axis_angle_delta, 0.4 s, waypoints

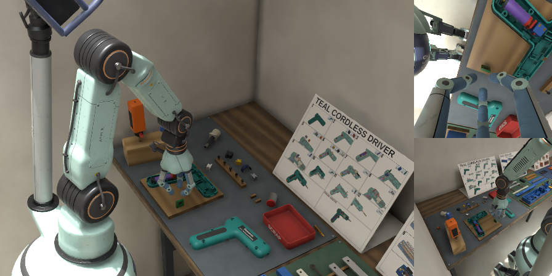R 259 63 93, 0 0 -100, 99 -14 0, 26, tips 0 -21 147, 18 11 147, -18 11 146. Base. Camera -339 -1124 1263, 41 69 -59, 86 -51 0

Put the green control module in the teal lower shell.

position: -0.2 0.0 -0.4; rotation: 0.01 0.01 -1.00 35.8; gripper: 2.6; thumb: 0.0 0.0 0.0; index: 0.0 0.0 0.0; middle: 0.0 0.0 0.1
base: 0.0 0.0 0.0
